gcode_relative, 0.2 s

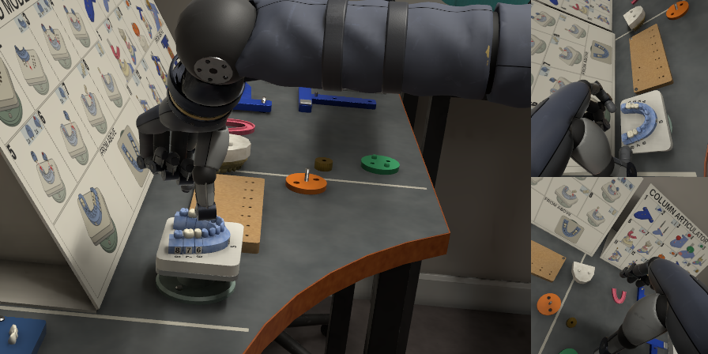R 439 49 241, 0 0 -100, 100 0 0, 96, tips 15 -12 123, 21 106 124, 4 106 125, -13 107 122, -28 104 102. L 538 448 102, 0 1 -100, -47 88 1, 33, tips 15 -14 109, 16 -80 111, 6 -43 74, -10 -40 66, -22 -40 59. Camera 361 1225 472, 13 -91 -39, -98 -17 9

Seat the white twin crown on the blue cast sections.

T2 G91 G1 X-12.8 Y-6.7 Z17.3 A0.1 B0.0 C9.3 S33.0
